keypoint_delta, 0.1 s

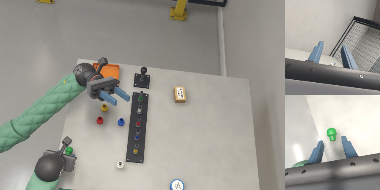R -155 1310 515, 12 83 54, 97 0 -23, 46. L 34 1056 622, 63 -36 -69, -77 -35 -53, 46. Camera 1350, 9 85 52, 99 -10 0

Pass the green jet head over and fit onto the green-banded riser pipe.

R501518505501500500501499500 L500500500
